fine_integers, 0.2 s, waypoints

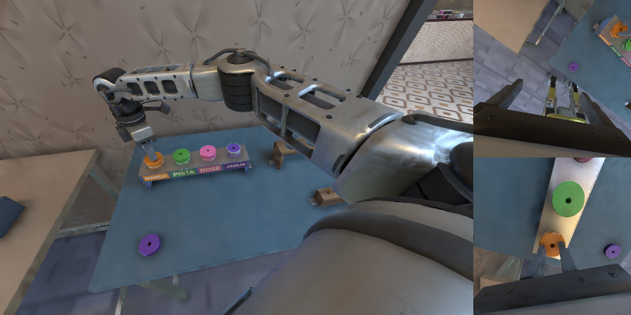R 561 -42 129, 0 0 -100, -99 -10 0, 26. L 357 188 351, 0 0 -100, 0 -100 0, 110. Base. Head -35 46. Camera 106 -46 493, 57 -40 -72, -57 -82 0
56101,-4199,12877,23326,-21013,-43,2563,35730,18811,35132,31413,11,-18,11000,0,0,0,-6123,8007

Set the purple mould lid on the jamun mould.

56077,-4207,13095,23340,-21034,-27,2563,35722,18778,35133,31412,13,-7,11000,-21,-6,-1,-6116,8004
